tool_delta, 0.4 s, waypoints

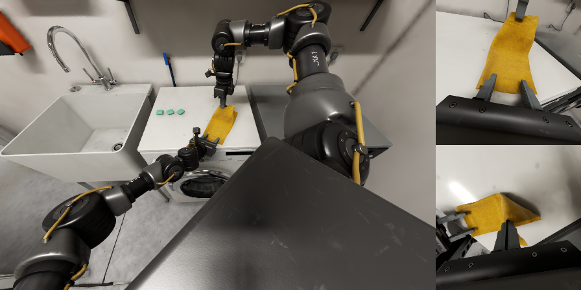R 25 445 594, 0 100 1, 41 -1 91, 2. L -29 539 464, 38 40 83, 91 0 -42, 50. Camera 555, 0 79 62, 100 0 0

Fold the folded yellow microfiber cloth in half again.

R500479491501500500499 L498500501500500500500
